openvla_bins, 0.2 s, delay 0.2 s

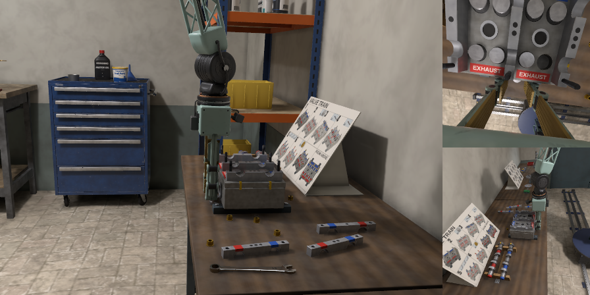R -31 115 1147, -4 97 23, 13 23 -96, 48. Base. Camera 427, 3 -97 -23

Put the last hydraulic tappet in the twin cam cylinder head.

128 128 128 128 128 128 69 128 128 128
